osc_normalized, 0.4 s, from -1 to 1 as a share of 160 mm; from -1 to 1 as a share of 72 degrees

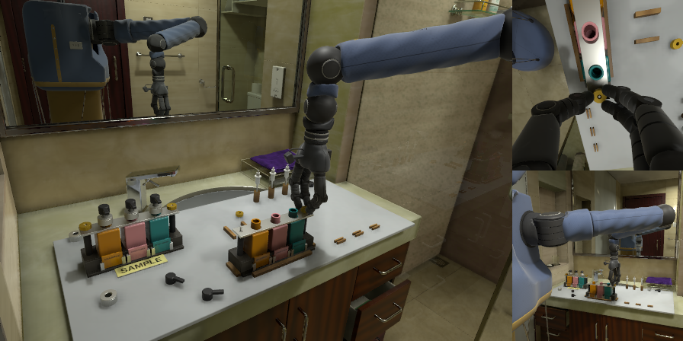R 668 -420 944, 0 0 -100, 94 -35 0, 12, tips 0 -18 176, 15 16 177, -15 18 177. Base. Camera 192 242 1348, 67 -65 -37, -68 -73 6

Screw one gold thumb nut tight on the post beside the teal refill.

[0.004, -0.003, -0.002, 0.001, 0.001, -0.016, 0.89, 0.000, 0.000, 0.000, 0.000, 0.000, 0.000, 0.000, 0.000, 0.000, 0.000, 0.000, 0.000]
